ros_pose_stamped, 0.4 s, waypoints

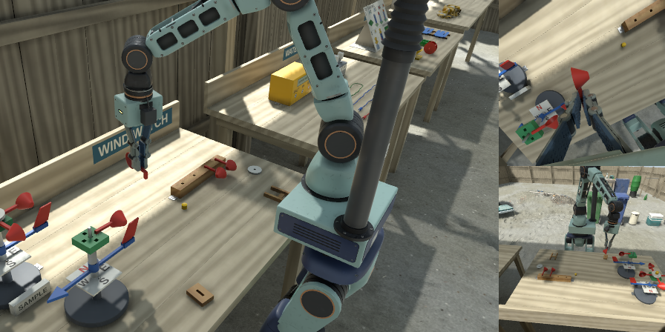R 453 236 291, 4 -2 -100, -28 -96 1, 7. Base. Camera -249 1006 919, 39 -76 -52, -86 -50 9
pose: {position: {x: 0.4530, y: 0.2361, z: 0.2912}, orientation: {x: 0.990, y: -0.139, z: 0.020, w: 0.006}}
gripper: {position: 0.0069}
base: {forward: 0.0000, left: 0.0000, turn_left: 0.000}

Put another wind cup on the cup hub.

pose: {position: {x: 0.4395, y: 0.3234, z: 0.3134}, orientation: {x: 0.974, y: 0.225, z: 0.016, w: 0.011}}
gripper: {position: 0.0000}
base: {forward: -0.0001, left: 0.0002, turn_left: 0.000}
